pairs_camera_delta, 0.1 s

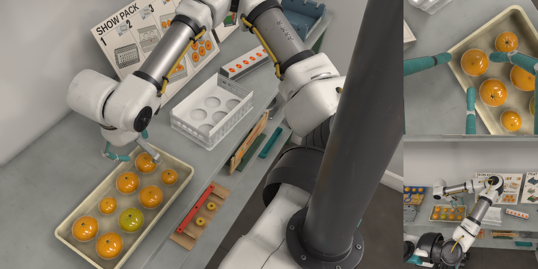R -148 41 880, 12 37 92, -11 93 -36, 67, tips 0 -40 200, 35 20 199, -35 20 200. Base. Camera 1628, 1 -65 -76

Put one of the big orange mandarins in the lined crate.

position x=+0 y=+1 z=+2 rotation rx=+0.0 ry=+0.1 rz=-0.1 grip=+1 thumb thumb_x=+0 thumb_y=+0 thumb_z=+0 index index_x=+0 index_y=+1 index_z=+0 middle middle_x=+0 middle_y=+0 middle_z=+0 | base forward=+0 left=+0 turn_left=+0.0
